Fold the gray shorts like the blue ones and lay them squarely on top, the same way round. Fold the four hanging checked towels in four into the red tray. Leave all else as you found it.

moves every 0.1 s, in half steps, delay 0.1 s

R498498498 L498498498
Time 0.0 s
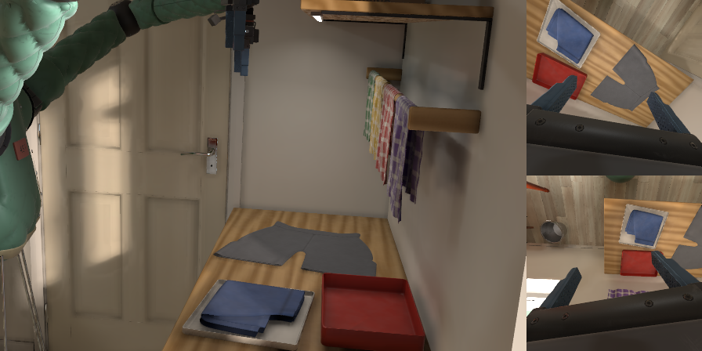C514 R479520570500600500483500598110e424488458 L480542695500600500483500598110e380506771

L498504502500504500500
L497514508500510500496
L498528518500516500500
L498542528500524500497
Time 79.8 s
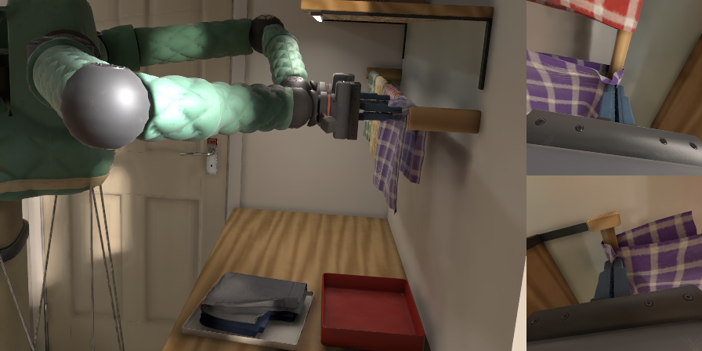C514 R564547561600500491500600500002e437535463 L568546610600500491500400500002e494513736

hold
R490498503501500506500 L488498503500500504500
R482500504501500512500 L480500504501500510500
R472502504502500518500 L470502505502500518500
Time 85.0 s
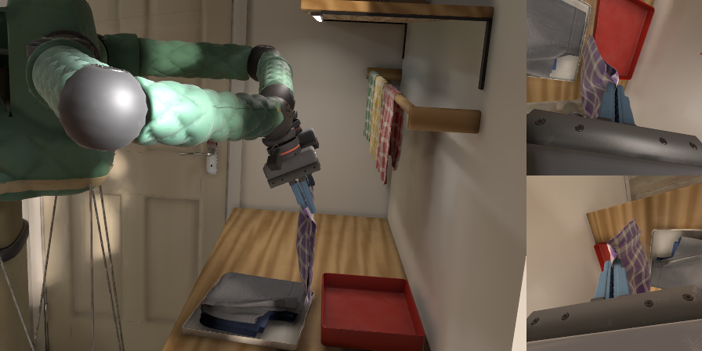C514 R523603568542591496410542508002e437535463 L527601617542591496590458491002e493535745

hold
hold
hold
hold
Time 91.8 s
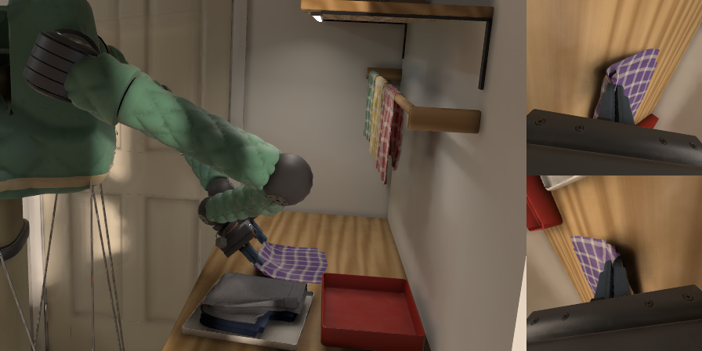C514 R500683690568573494427568507002e508590589 L503682739568573493573432493002e399579830

R466514499 L466514501
R470508501500500496500 L468510501
R474502500 L472504500500500498500
R478502500e495506514 L478500500
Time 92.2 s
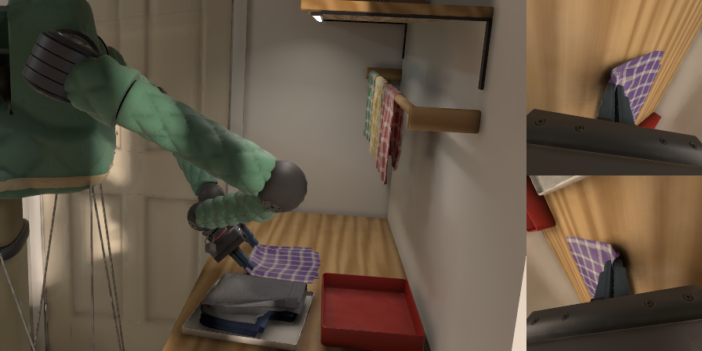C514 R493686691570571493429571506002e505595592 L496685740570571493571430494002e395580831

R484500499e499502512 L484498499
R488498499 L490498499
L494498499
hold
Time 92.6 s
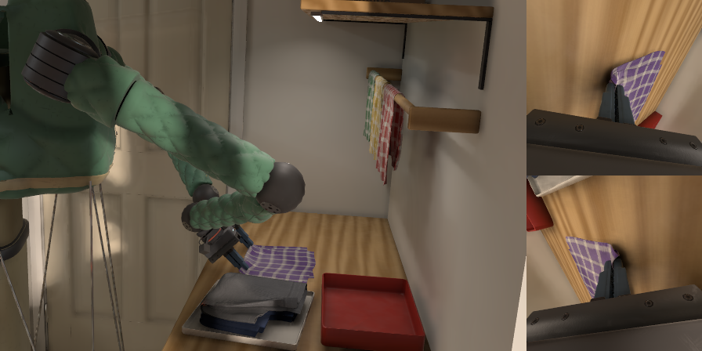C514 R489687691570571493430571506002e505596594 L493686740570571493570429494002e392580831

hold
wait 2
L498498496
R499498494 L497498494
hold
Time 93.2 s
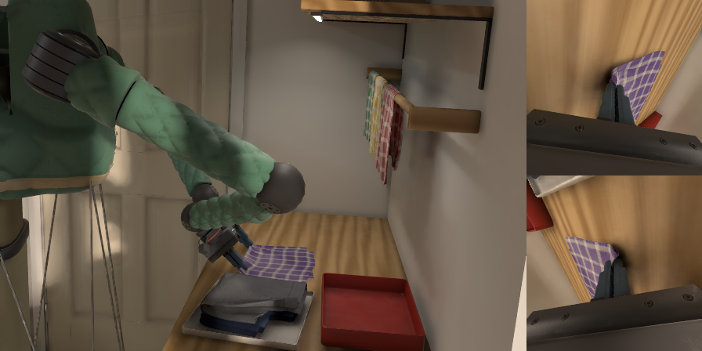C514 R489687691570571493430571506002e505596594 L492686740570571493570429494002e392580831

L500496496
hold
hold
R500498498500500500510 L498498498502500500510
R502496498500500500508 L502496498502500500508
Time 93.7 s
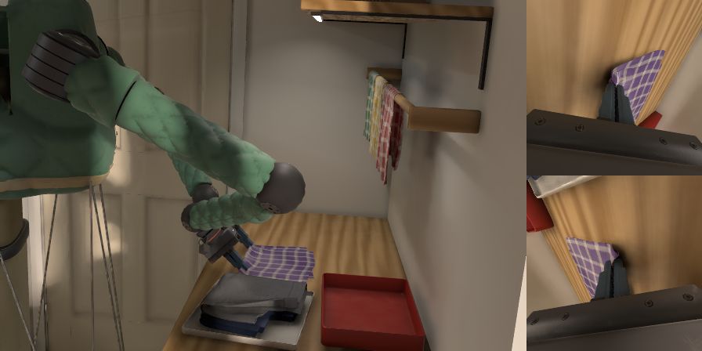C514 R489687690570571493430571506002e505596593 L493686740570571493570429494002e392580831

R506496497500500500519 L506494495500500500519
R502498498 L504492498
R502492498500500500514 L500490498500500500514
R490494499 L494488499
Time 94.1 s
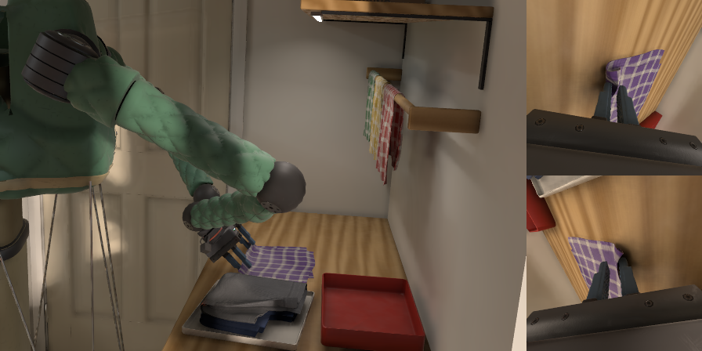C514 R491686690571570493430571506020e505595593 L493685740570571493570429493010e393580831

R482490500500500502503 L486484499500500500516
R472482500 L476480500
R470476501 L470476501
R478482500 L478482500
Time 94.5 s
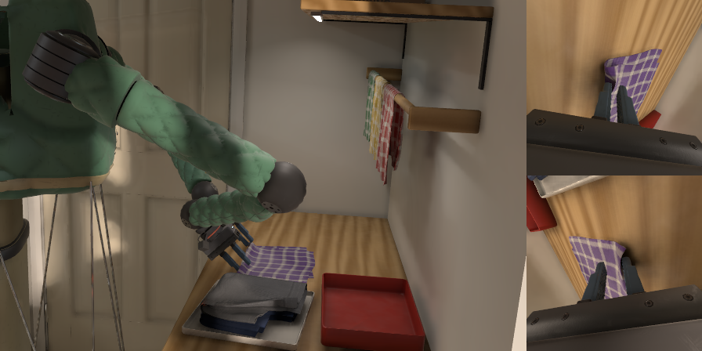C514 R488684691570571493429571506026e505596593 L491683740570571493571429493011e391579832

hold
hold
hold
hold
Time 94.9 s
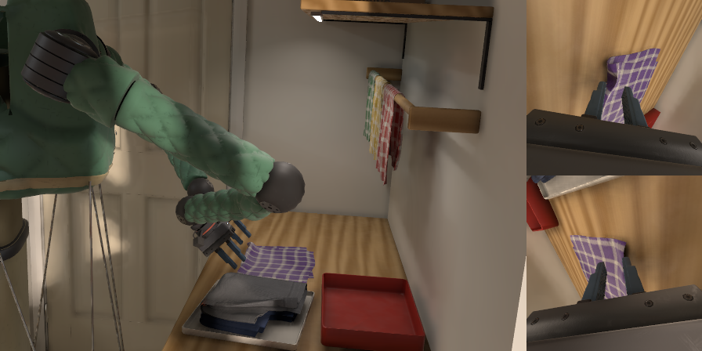C514 R485682691570571493429570506026e505596594 L488681740570571493570429493026e389577833

hold
hold
hold
R502492496500500502500 L502492498500494502500
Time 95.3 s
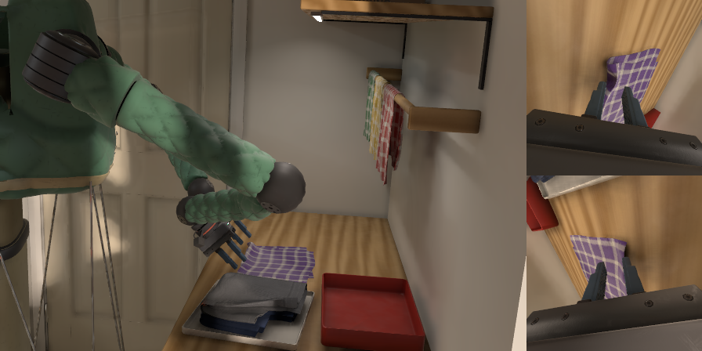C514 R485682691570571493429570506026e505596594 L489681740570571493571429493026e389577833

R508484495501500506503e509484489 L508486499499490506500
R515474493501500512500e512474479 L516476499497484512500
R519470492501500516500e514472471 L522472500497478516503
R523464492504500520500e515468465 L528468500498474518500
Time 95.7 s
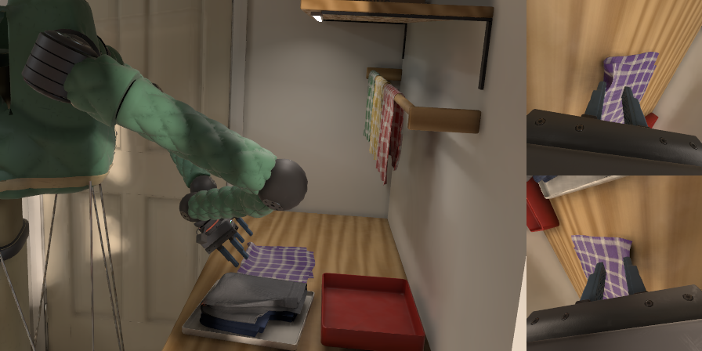C514 R487680690567574493426567506029e506593591 L490679740567574497574433499026e391577833

R525464492504500520500 L526470502496472520504
R525466492502500520500 L526470502496472520500e553490487
R523470492502500520503 L528472502496470520500
R525474492502500522500 L530476501496470520500
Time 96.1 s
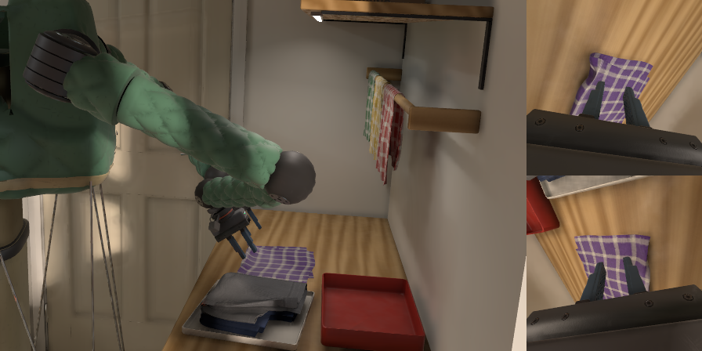C514 R493673689556583495417556507029e509586583 L496673741556583507581444516030e400575831

R525478490502500522505 L528480500496472520503
R527482490502500520500 L528484498496472520500
R527486492502500520500 L530486497496472520500
R527492492502500518500 L532490497496470518500
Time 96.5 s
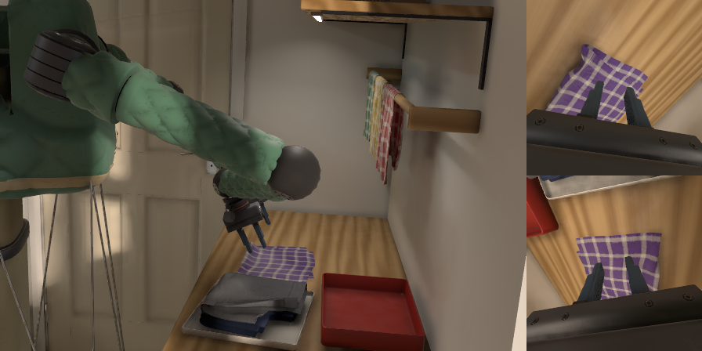C514 R498669687542591496410542508034e511582575 L503669741540590514583457536033e410574828

R527496490503500516500 L532496497493470515500
R529498489503500514500 L534498499491470511500
R531498489501500512503 L536498497491468509503e540512476
R529500491501500512500 L538498497491466507500e540510476
